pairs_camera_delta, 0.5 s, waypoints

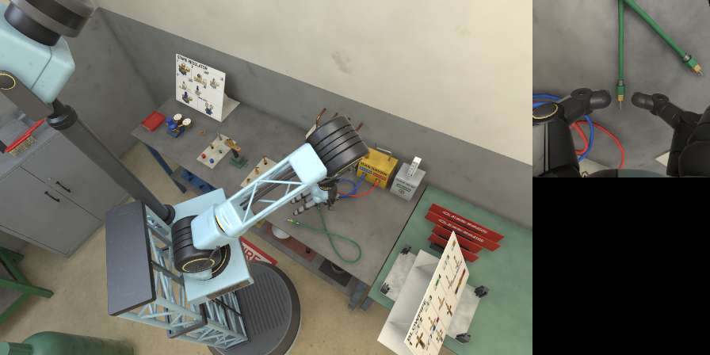R 254 125 1403, 4 53 85, -99 16 -5, 26, tips 0 -26 158, 30 124 157, 0 24 160, -30 125 157. Base. Camera 1344, -15 -53 -84

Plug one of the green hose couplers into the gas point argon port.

position x=+4 y=+35 z=+60 rotation rx=-2.0 ry=-0.8 rz=-2.0 grip=-1 thumb thumb_x=+0 thumb_y=+0 thumb_z=+0 index index_x=+0 index_y=+0 index_z=+0 middle middle_x=+0 middle_y=-1 middle_z=+0 ring ring_x=+0 ring_y=+0 ring_z=+0 | base forward=+0 left=+0 turn_left=+0.0
